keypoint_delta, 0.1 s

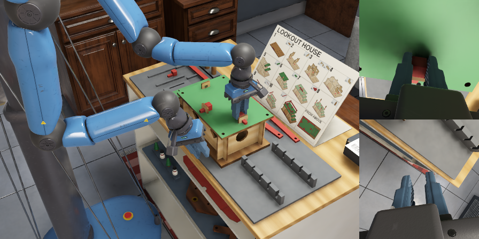R 26 882 884, 42 90 8, 89 -40 -21, 20. L 159 885 1065, 0 100 0, 87 0 49, 21. Base. Camera 1063, -3 65 76, 100 5 0

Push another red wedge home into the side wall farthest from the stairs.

R500500500 L500500500482501490518501510 B500500500
